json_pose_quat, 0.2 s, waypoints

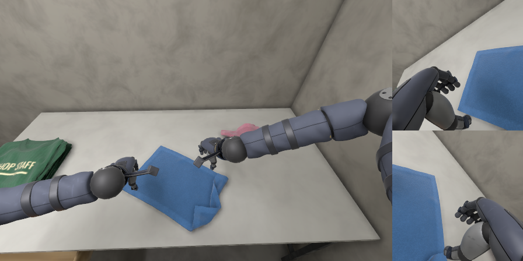R 522 -45 944, 6 2 -100, 90 42 7, 60, tips 15 9 124, 21 85 125, 4 84 125, -13 85 121, -27 87 109. L 444 220 942, 7 1 -100, -96 -26 -7, 60, tips 15 -9 124, 21 -84 126, 4 -85 125, -13 -85 121, -28 -87 109. Base. Head 0 45. Camera 131 0 1495, 71 0 -71, 0 -100 0
{"right": {"position": [0.522, -0.045, 0.944], "rotation": [0.021, 0.538, 0.843, 0.025], "gripper": 0.060, "thumb": [0.015, 0.009, 0.124], "index": [0.021, 0.085, 0.125], "middle": [0.004, 0.084, 0.125], "ring": [-0.013, 0.085, 0.121], "little": [-0.027, 0.087, 0.109]}, "left": {"position": [0.444, 0.220, 0.942], "rotation": [0.025, -0.793, 0.608, -0.024], "gripper": 0.060, "thumb": [0.015, -0.009, 0.124], "index": [0.021, -0.084, 0.126], "middle": [0.004, -0.085, 0.125], "ring": [-0.013, -0.085, 0.121], "little": [-0.028, -0.087, 0.109]}, "base": [0.000, 0.000, 0.000], "head": [-0.001, 0.785]}

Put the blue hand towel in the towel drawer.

{"right": {"position": [0.538, -0.036, 0.945], "rotation": [0.020, 0.478, 0.878, 0.027], "gripper": 0.061, "ring": [-0.013, 0.084, 0.121], "little": [-0.028, 0.086, 0.109]}, "left": {"position": [0.442, 0.213, 0.944], "rotation": [0.024, -0.819, 0.573, -0.019], "gripper": 0.061, "thumb": [0.014, -0.009, 0.124], "ring": [-0.012, -0.084, 0.121]}}
